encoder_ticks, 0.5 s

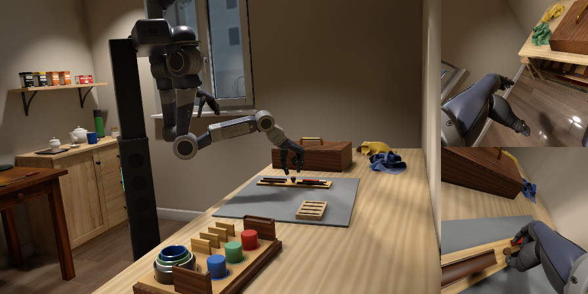R joints 48 -2 -30 100 11 -64 -20, 449 -270 65, 0 0 -100, 100 0 0, 20, tips 15 23 125, 15 71 125, 6 43 74, -10 40 66, -21 39 60. L joints 39 7 6 141 19 -114 -18, 306 334 264, 0 0 -100, -97 -25 0, 96, tips 15 12 123, 21 -106 124, 4 -106 125, -13 -107 122, -28 -104 102. Torso joints 687. Base. Camera -220 -1501 432, 29 94 -18, 95 -31 -9
2591,2030,1702,3188,2172,1323,1825,20,15,23,125,15,71,125,6,43,74,-10,40,66,-21,39,60,2487,2124,2122,3656,2264,751,1845,96,15,12,123,21,-106,124,4,-106,125,-13,-107,122,-28,-104,102,687,0,0,2048

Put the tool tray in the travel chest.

2593,2014,1711,3153,2183,1372,1800,13,15,28,124,15,68,125,6,43,74,-10,40,66,-21,39,60,2487,2124,2122,3656,2263,751,1845,96,15,12,123,21,-106,124,4,-106,125,-13,-107,122,-28,-104,102,687,0,0,2048
